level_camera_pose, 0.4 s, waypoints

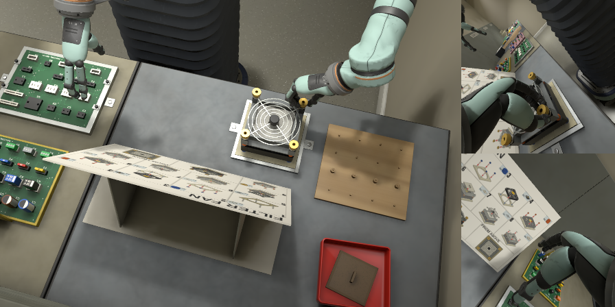R -262 689 460, 0 100 0, -25 0 -97, 81, tips 13 -10 103, 18 89 104, 3 90 105. L 157 837 481, 0 100 -1, 99 0 -11, 13, tips 12 -26 104, 20 -52 105, 6 -51 105. Base. Camera 933, 0 92 39, 100 0 0
R435672365500600500475500403081t500500500i500500500m500500500 L539709370500600499599500489013t500500500i500500500m500500500 B500500500

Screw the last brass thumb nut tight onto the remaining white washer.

R434672365500600500475500403081 L539709370499600500547500412001t501495499i499502499m500502499
